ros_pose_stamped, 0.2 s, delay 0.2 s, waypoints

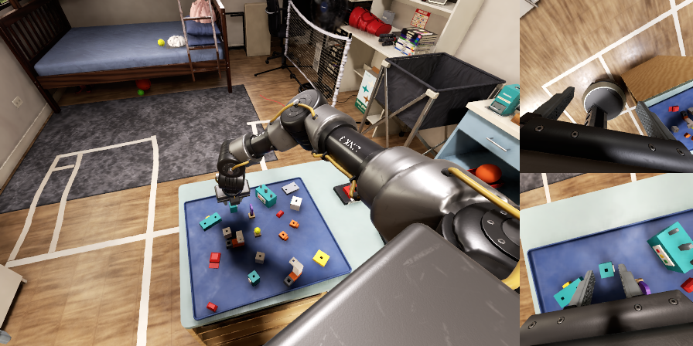R 628 -268 69, 32 -11 -94, -31 -95 0, 43. L 399 320 299, 0 -1 -100, 48 -88 1, 110. Base. Camera 117 -45 778, 58 -39 -72, -56 -83 0
right_pose: {position: {x: 0.6277, y: -0.2677, z: 0.0693}, orientation: {x: 0.973, y: -0.155, z: 0.169, w: 0.027}}
right_gripper: {position: 0.0430}
left_pose: {position: {x: 0.3990, y: 0.3202, z: 0.2991}, orientation: {x: 0.969, y: 0.245, z: -0.001, w: 0.004}}
left_gripper: {position: 0.1100}
base: {forward: 0.0000, left: 0.0000, turn_left: 0.000}

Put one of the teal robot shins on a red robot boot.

right_pose: {position: {x: 0.6279, y: -0.2676, z: 0.0611}, orientation: {x: 0.973, y: -0.156, z: 0.169, w: 0.027}}
left_pose: {position: {x: 0.3996, y: 0.3195, z: 0.2995}, orientation: {x: 0.969, y: 0.245, z: -0.001, w: 0.003}}
base: {forward: 0.0000, left: 0.0000, turn_left: -0.001}
